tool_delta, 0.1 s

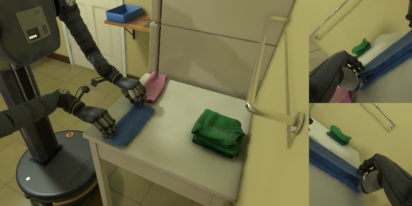R -146 592 581, 53 82 -23, 75 -57 -34, 19, tips 15 30 124, 21 64 126, 4 64 125, -12 64 121, -27 65 109. L -53 594 761, 49 82 -30, -69 57 44, 20, tips 15 -29 124, 21 -64 125, 4 -64 125, -13 -64 122, -28 -66 109. Base. Camera 1422, 2 61 79, 100 -4 0

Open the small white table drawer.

R501496496500500500503t500499500i500502500m500502500r500502500l500502500 L500504496500500500503t500502500i500499500m500499500r500498500l500498500
